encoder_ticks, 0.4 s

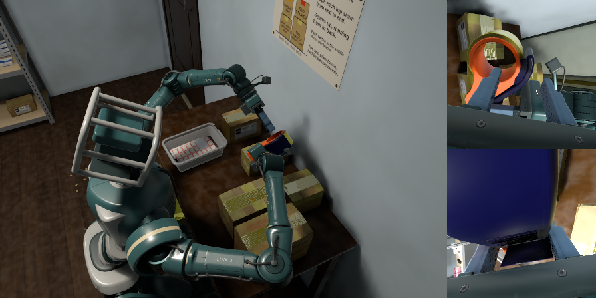R joints 99 40 -84 104 -71 51 -131, 477 0 995, 19 73 -65, 31 -68 -67, 58. L joints 109 31 -75 87 -71 67 51, 521 8 1121, 31 -67 -67, -29 -74 60, 54. Torso joints 261. Base. Camera 43 -683 1895, 28 63 -73, 91 -42 -2
3178,2503,1089,3236,1243,2630,563,58,3283,2405,1197,3035,1241,2815,2626,54,261,0,0,2048

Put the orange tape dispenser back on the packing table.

3179,2503,1088,3237,1241,2630,565,48,3257,2360,1177,3022,1208,2774,2634,54,262,0,0,2048
